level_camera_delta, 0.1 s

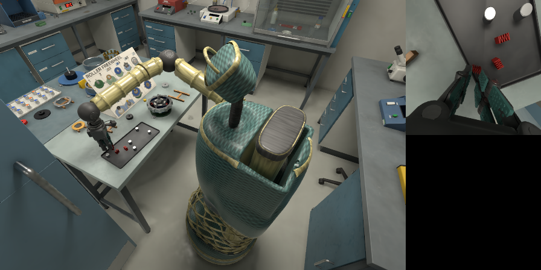R -494 797 648, -1 100 0, 30 0 -95, 17. Base. Camera 837, 1 74 68, 100 -2 0

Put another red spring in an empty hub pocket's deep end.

R500491500500500500494 B500500500
